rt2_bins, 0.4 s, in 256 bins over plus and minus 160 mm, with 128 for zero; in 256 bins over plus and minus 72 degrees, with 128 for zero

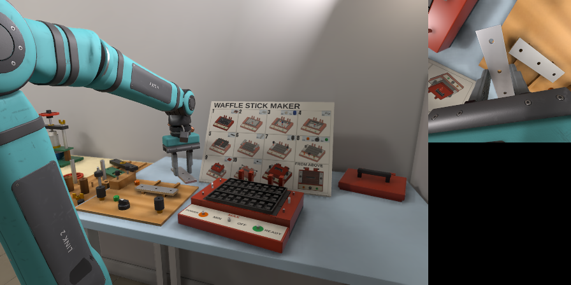R 458 -82 69, 0 0 -100, -58 82 0, 36. Camera -349 -310 368, 96 14 -24, 14 -99 -2

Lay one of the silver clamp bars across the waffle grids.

0 111 103 134 129 128 100 226
